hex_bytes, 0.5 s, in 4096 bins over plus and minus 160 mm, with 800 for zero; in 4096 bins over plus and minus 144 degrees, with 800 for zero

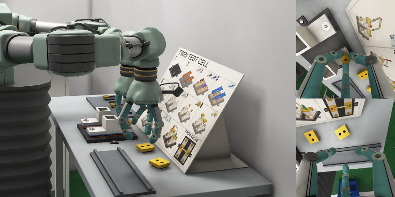R 4 435 1225, 0 100 1, -32 1 -95, 55, tips 0 -35 146, 31 17 147, -31 18 147. L -44 482 1478, 0 100 2, 94 0 33, 20, tips 0 17 147, 16 -9 147, -16 -9 146. Base. Camera 535, 1 27 96, 100 -4 0

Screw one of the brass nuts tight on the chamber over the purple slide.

8008008008008008009C6800800800800800800800800800800800800800800800D5B80089883489B79584C75F7A7845800800800
